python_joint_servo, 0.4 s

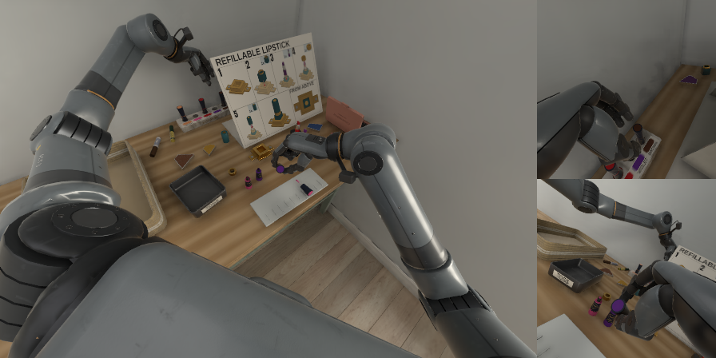R joints 30 23 -33 125 69 -69 -6, 426 110 116, -13 44 -89, 21 89 41, 7, tips 17 31 123, 25 62 124, 6 45 64, -13 42 57. L joints 42 71 -16 55 -99 60 -166, 691 497 168, 21 -35 -91, -91 -42 -5, 33, tips 17 -22 124, 26 -72 124, 6 -72 125, -13 -40 67. Torso joints 546. Base. Head 22 54. Camera 118 27 491, 55 22 -81, 37 -93 0
right.servo_j([0.526, 0.401, -0.575, 2.174, 1.208, -1.203, -0.108])
right.gripper.move(0.007)
right.move_thumb(0.017, 0.031, 0.123)
right.move_index(0.025, 0.062, 0.124)
right.move_middle(0.006, 0.045, 0.064)
right.move_ring(-0.013, 0.042, 0.057)
left.servo_j([0.727, 1.235, -0.274, 0.965, -1.720, 1.050, -2.896])
left.gripper.move(0.033)
left.move_thumb(0.017, -0.022, 0.124)
left.move_index(0.026, -0.072, 0.124)
left.move_middle(0.006, -0.072, 0.125)
left.move_ring(-0.013, -0.040, 0.067)
torso.move(0.546)
base.move(0.000, 0.000, 0.000)
head.move(0.377, 0.943)

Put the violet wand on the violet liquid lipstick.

right.servo_j([0.505, 0.306, -0.617, 2.153, 0.983, -1.201, 0.369])
right.gripper.move(0.000)
right.move_thumb(0.019, 0.044, 0.120)
right.move_index(0.024, 0.050, 0.120)
right.move_ring(-0.013, 0.043, 0.056)
left.servo_j([0.335, 1.374, -0.081, 1.303, -1.504, 1.021, -2.939])
left.move_index(0.025, -0.072, 0.125)
head.move(0.378, 0.943)
